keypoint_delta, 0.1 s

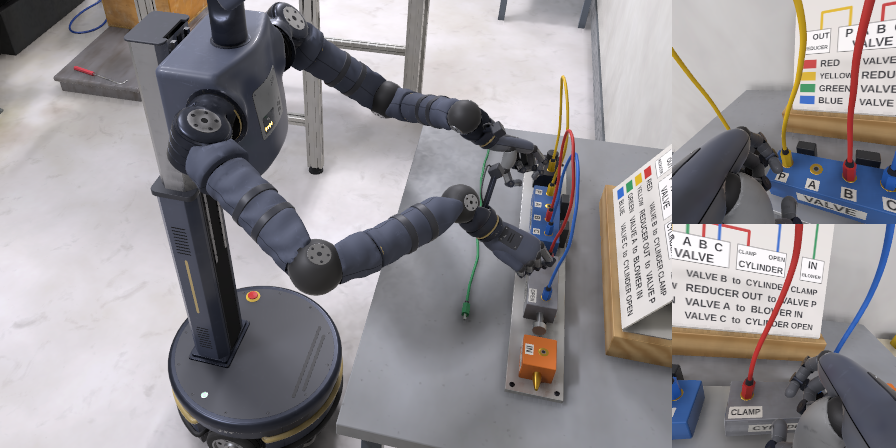R 377 970 936, 34 90 28, 78 -10 -62, 14, tips 18 26 106, 17 68 108, 6 43 69, -10 40 60, -22 41 54. L 423 963 1174, 28 88 -38, -91 12 -39, 15, tips 18 -26 107, 17 -68 108, 6 -43 69, -10 -40 61, -22 -40 55. Base. Camera 1057, -1 68 74, 100 1 0

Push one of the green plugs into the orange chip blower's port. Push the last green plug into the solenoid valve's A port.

R491489512477513473486511471t500499500i500500500m500500504r500501502l501499503 L492490516485516530495513528t499500499i500500500m500499504r500500502l500500502 B500500500
